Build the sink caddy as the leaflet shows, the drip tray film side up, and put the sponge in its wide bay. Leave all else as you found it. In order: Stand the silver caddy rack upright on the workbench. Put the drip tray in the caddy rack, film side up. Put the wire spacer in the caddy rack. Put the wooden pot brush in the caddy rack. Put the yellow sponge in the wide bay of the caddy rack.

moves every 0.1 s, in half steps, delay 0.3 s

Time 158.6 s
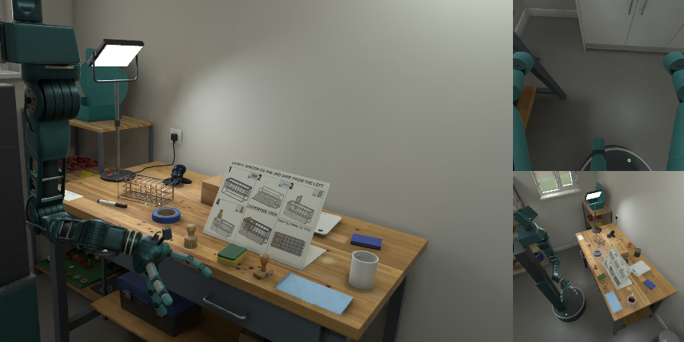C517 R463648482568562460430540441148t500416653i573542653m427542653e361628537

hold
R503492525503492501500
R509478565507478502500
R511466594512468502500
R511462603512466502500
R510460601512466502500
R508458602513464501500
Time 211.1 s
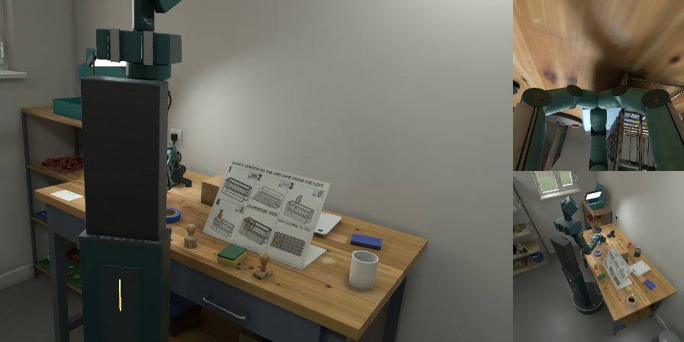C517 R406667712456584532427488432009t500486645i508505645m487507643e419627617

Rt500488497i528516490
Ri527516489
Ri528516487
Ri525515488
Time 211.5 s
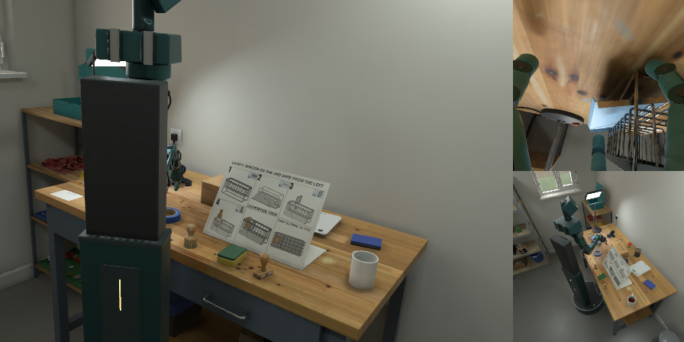C517 R406666713456584532428488432138t500418653i559534657m429541653e419627617

R501512497i522512488
R509498505502498495500
R518478519506496489500
R522460534508492482500i498499501
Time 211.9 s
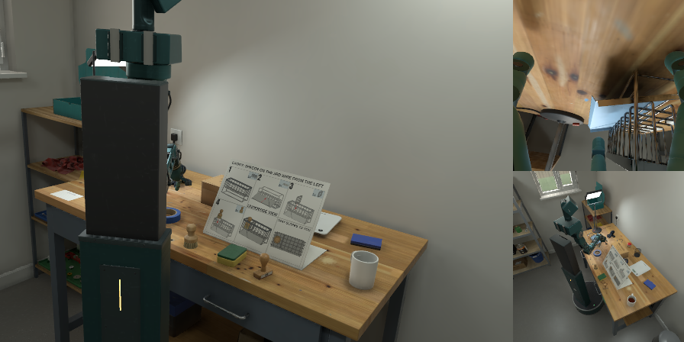C517 R406666713455584532427487432148t500416653i574543652m427542652e419627618

R520456539506490476500i487492508
R511460543504488473500i485491509
R499464548503484469500i488493506
R482466548498482468500
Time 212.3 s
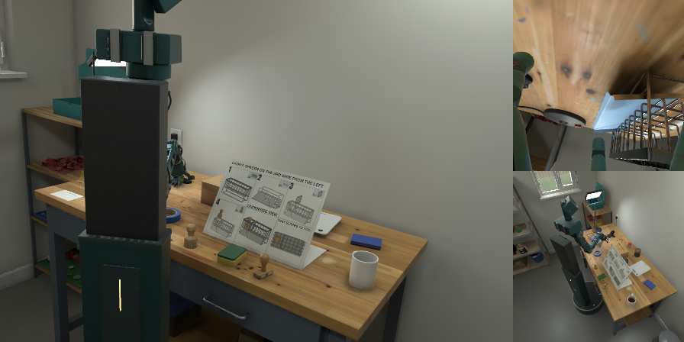C517 R409661717462587531429495429148t500416653i587550644m427542652e419626621

R466468546495482470500
R451476539491482471500
R439486531488480475500
R427502518482480477500
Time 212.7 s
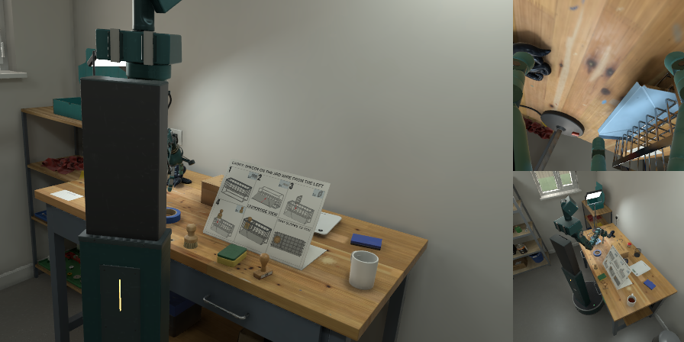C517 R409655725476593529437508423148t500416653i574543652m427542652e417621632

R423516507480480478500
R423532496480480478500
R427538490482482481500
R453528490487488490500
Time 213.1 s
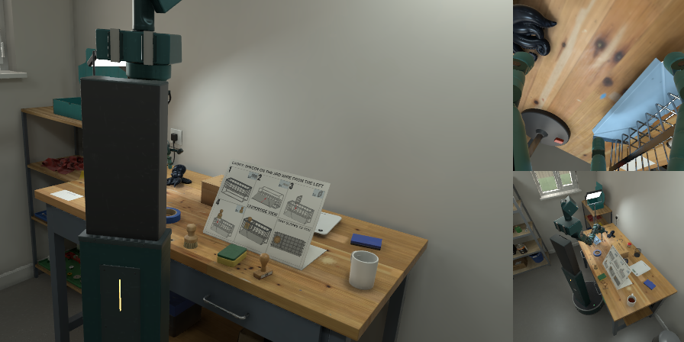C517 R396653732492598516452510413148t500416653i573542652m427542652e408613643

hold
hold
hold
R502500499500500500500
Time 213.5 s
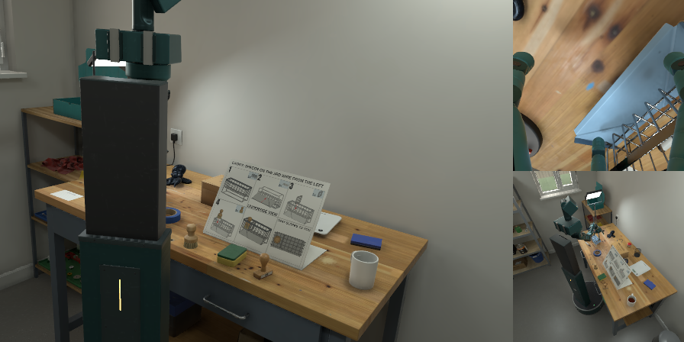C517 R384659730502600504462505408148t500416653i573542652m427542652e399606649

hold
R502502510
R511500528500502500500
R519500542502504499500
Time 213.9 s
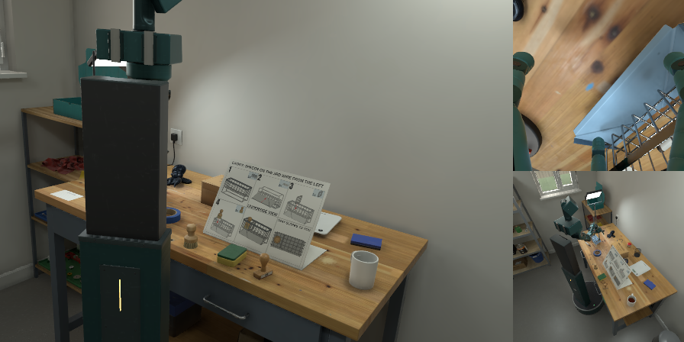C517 R385659730502600505462505408148t500416653i573542652m427542652e399606649

R522500545502506499500
R516508535
R507520517500502500500
R499524496
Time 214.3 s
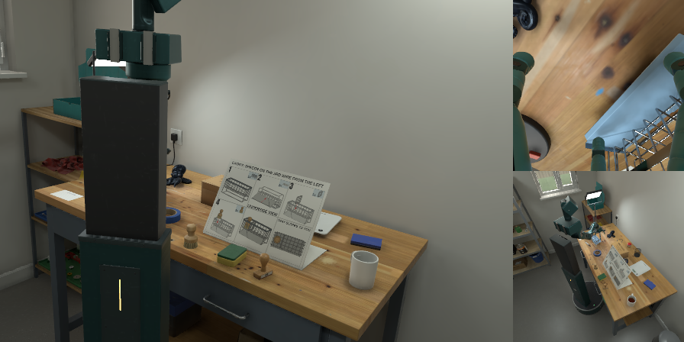C517 R387659736502600505461505408148t500416653i573542652m427542652e399602653

R493516483
R489506477
R487502473
R490502474
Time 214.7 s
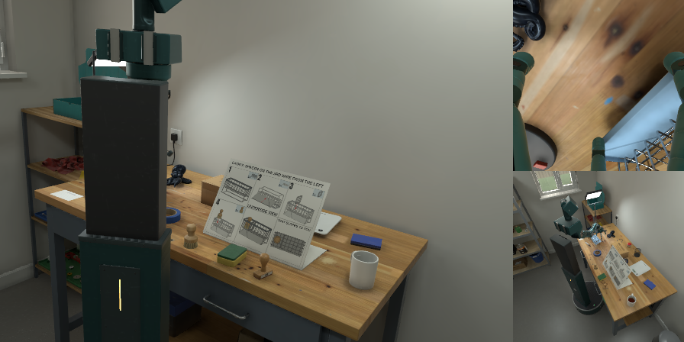C517 R388662738502600505459505409148t500416653i573542652m427542652e399597657

R490506476
R491510478
R493510481
R496506489
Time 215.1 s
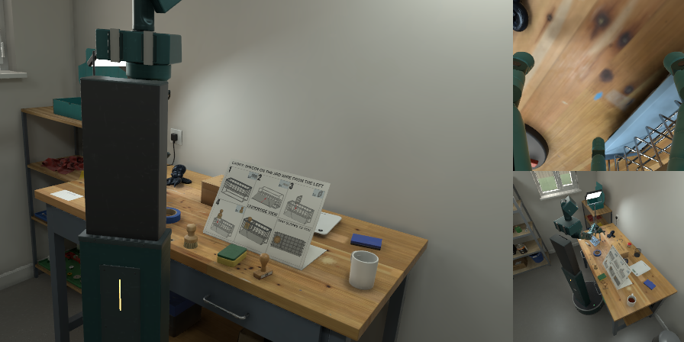C517 R386663733503600505459506409148t500416653i573542652m427542652e399602652

R498504494
R499498498
R500490500
R497488497
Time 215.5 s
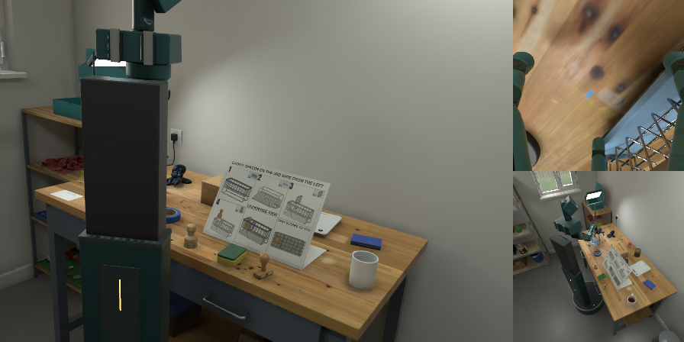C517 R385665730503600505459506409148t500416653i573542652m427542652e399605649

R493490488
R494498485
R496504491
R499512498
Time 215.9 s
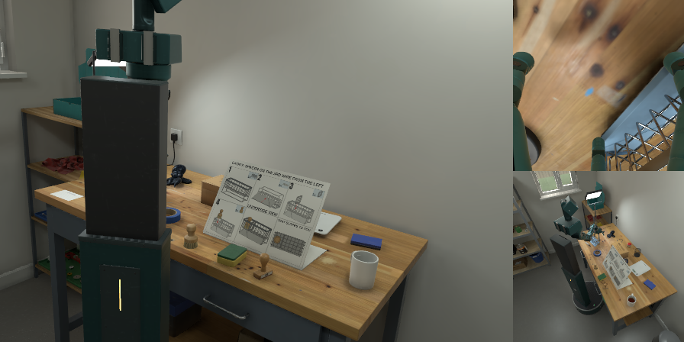C517 R384663730502600505459505409148t500416653i573542652m427542652e399606649

R500516500
R502514499
R500510496i500500501
R498510494
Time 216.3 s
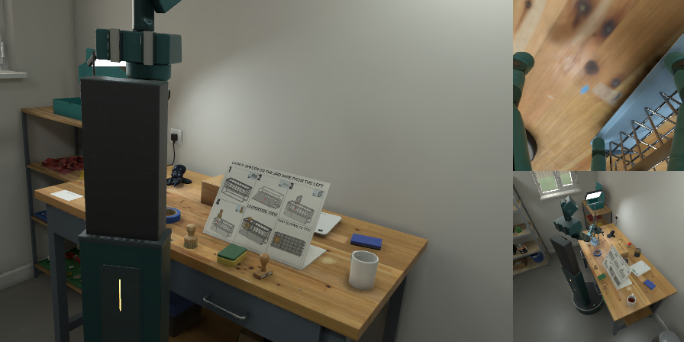C517 R383664728502600505459505409148t500416653i573542652m427542652e398607647

R497512493m501499501
hold
R499512492
R500504494i499499500
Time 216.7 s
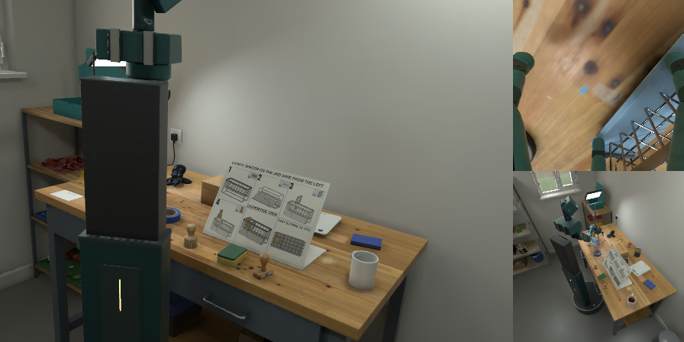C517 R383664728502600505459505409148t500416653i574542652m427542652e398607647

R502492499
R503478507
R505468513
R504472511
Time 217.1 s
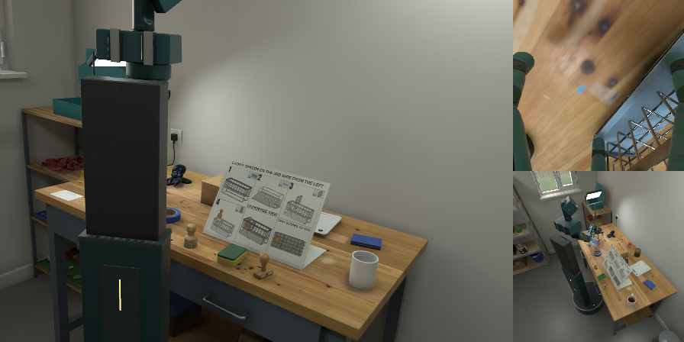C517 R383664727502600504459505409148t500416653i573542653m427542653e398607647

R504484505i501500500
hold
hold
hold
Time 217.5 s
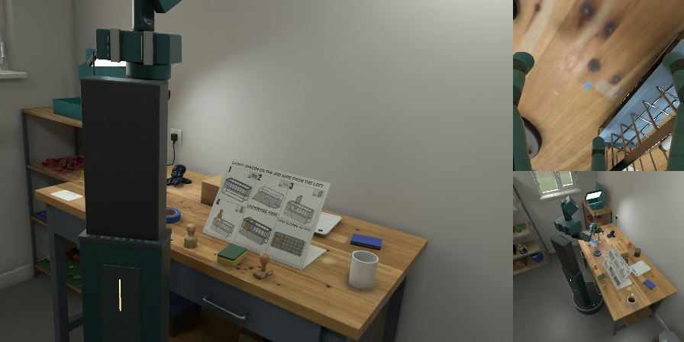C517 R384659729503600505459505409148t500416653i572542653m427542653e398606648

R504458509502502499500t500505500i495497500m504497500
R512416519506504500500t500511500i490494500m509495500
R522394534513506501500t500511499i490494499m509495499
R531406541517508500500t500509499i491495499m508495499
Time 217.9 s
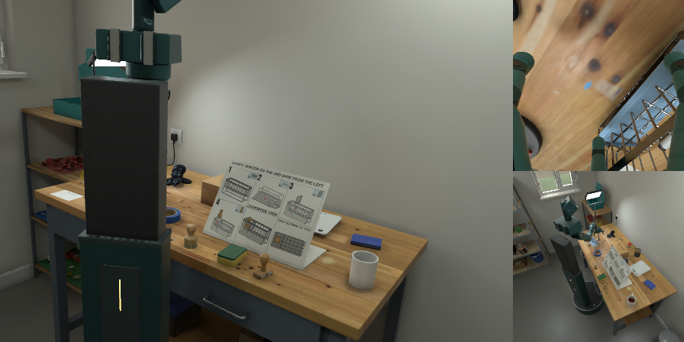C517 R384658729503600505459505409148t500416653i573542653m428542653e398606648

R539410551522510500500t500506500i490494500m509495500
R544414558523512499500t500505500i489494500m510494500
R549414558526514501500t500505500i489494500m510494500
R551412553526516501500t500507500i489494500m509495500
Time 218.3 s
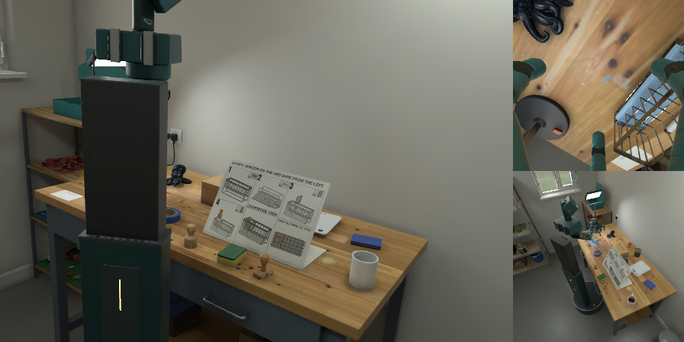C517 R389638736503599515455514412124t500430652i560535652m439535653e399603652

R553410548526514501500t500508500i489494500m510494500
R556410544526514501500t500508500i489494500m510494500
R557410542526514501500t500508500i490494495m510494499
R558410539524516501500t500509500i490494490m510494493
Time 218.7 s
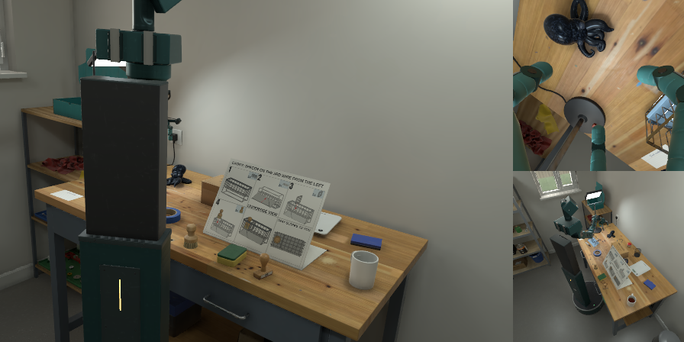C517 R399620748505595532446529421100t500437653i547527652m451528653e402598657

R560410537525516503500t500509500i489494485m510494489
R559408535523514504500t500510499i490494489m511494486
R560408532519512505500t500512493i491495494m510494490
R561408534514512507500t500512488i491495498m509495494
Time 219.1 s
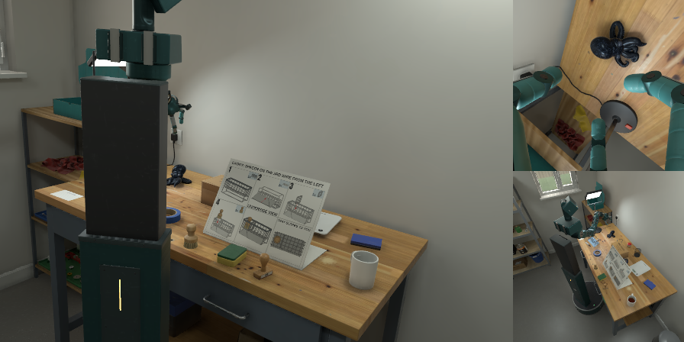C517 R411602757508588547438541433071t500448653i533519645m464521649e405593662

R561408536506508510500t500512486i495497499m508495498
R561406536500504511500t500511491i495497500m505497500
R560406532491500510500t500509495i496498500m504498500
R556410527486496508500t500507499m504498500
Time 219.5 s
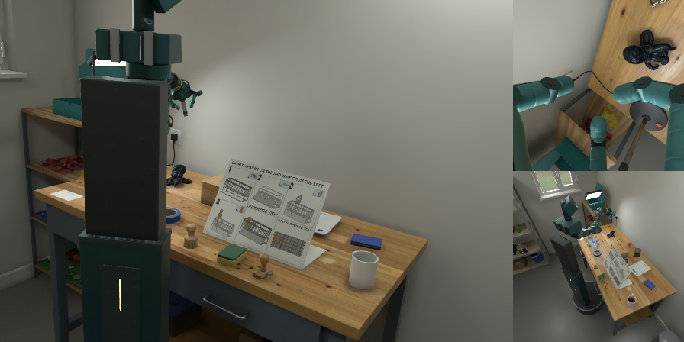C517 R423583764509582557431546444043t500463643i522512637m476514637e411584668

R536440516490496506500t500505500
R515476505t500504500
Rt500502499
Rt500505498i495497497m505497497
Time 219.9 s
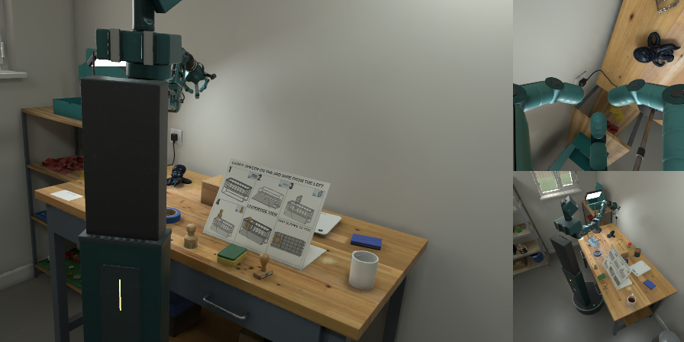C517 R435564770503586551429537441028t500474637i517510636m482511637e419562676

Rt500502500i499500500m501500500
Rt500502499i497498498m503498498
Rt500501501i502501502m498501502
R500500500i502501501m498501501
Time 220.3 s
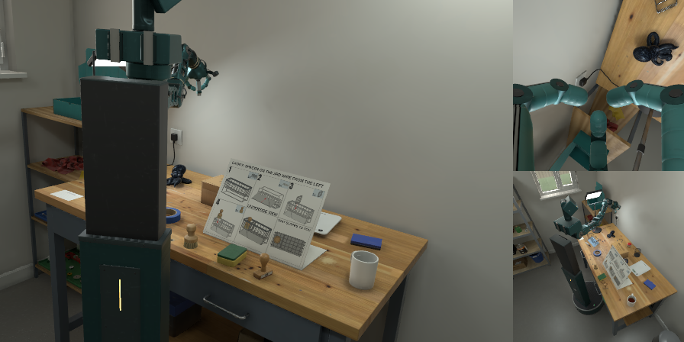C517 R436563770502586550428537440021t500479636i515509635m485509635e421558677

hold
hold
hold
hold
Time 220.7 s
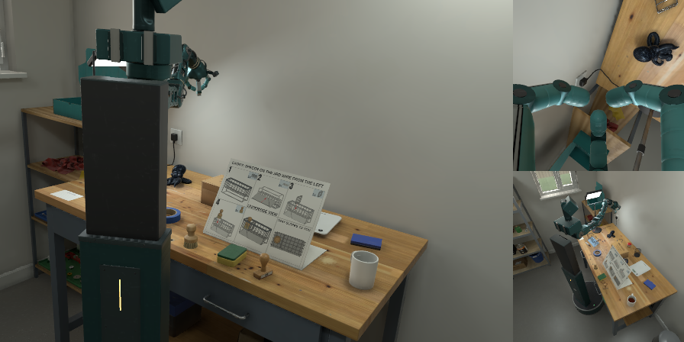C517 R436563770502586551428537441021t500480636i516509636m484509636e421558677

R500502500
R502510499e500510500
R499520498e498520501
R500530500e500530500
R498536501e500536500
